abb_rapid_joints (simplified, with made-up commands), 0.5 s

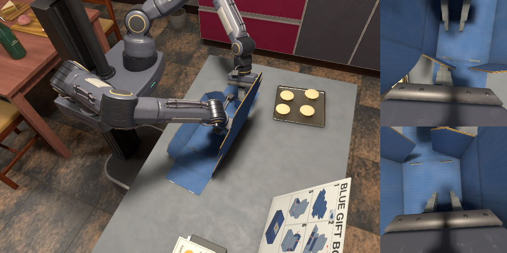R joints 8 71 34 76 -40 43 -55, 552 25 868, 0 43 -90, 100 1 0, 31. L joints 29 56 37 90 -45 38 -66, 563 154 902, 19 -37 -91, -98 -3 -19, 0. Torso joints 583. Base. Camera 830 -576 1759, -37 48 -79, 86 50 -10
T_ROB_R: MoveAbsJ [8.1,71.1,33.6,76.3,-40.1,43.0,-55.2], v10, fine, tool0;
T_ROB_R: g_MoveTo 30.8;
T_ROB_L: MoveAbsJ [29.2,55.7,36.9,89.7,-45.4,38.1,-66.0], v10, fine, tool0;
T_ROB_L: g_MoveTo 0.0;
Set_torso [583.5];
Set_base [0.0,0.0,0.0];

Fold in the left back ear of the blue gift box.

T_ROB_R: MoveAbsJ [8.1,72.0,32.9,76.3,-40.6,42.7,-55.3], v20, fine, tool0;
T_ROB_R: g_MoveTo 30.0;
T_ROB_L: MoveAbsJ [13.8,57.8,30.3,85.4,-47.9,42.7,-53.5], v150, fine, tool0;
T_ROB_L: g_MoveTo 0.2;
Set_torso [582.7];
Set_base [0.0,0.1,0.0];
